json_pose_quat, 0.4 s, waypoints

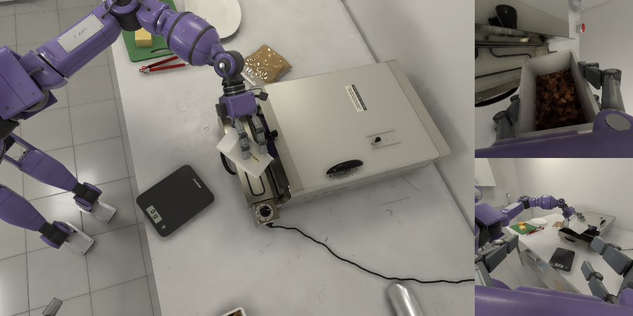R 488 -144 401, 0 99 -17, 98 -4 -22, 128. L 698 393 226, 59 -53 -61, 52 -33 79, 99. Camera 787 -14 1068, -11 40 -91, 88 47 10
{"right": {"position": [0.488, -0.144, 0.401], "rotation": [0.504, -0.597, -0.478, -0.401], "gripper": 0.128}, "left": {"position": [0.698, 0.393, 0.226], "rotation": [0.411, 0.800, 0.407, 0.159], "gripper": 0.099}}

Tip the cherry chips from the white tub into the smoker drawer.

{"right": {"position": [0.488, -0.143, 0.401]}, "left": {"position": [0.701, 0.398, 0.234], "rotation": [0.458, 0.752, 0.454, 0.137], "gripper": 0.088}}
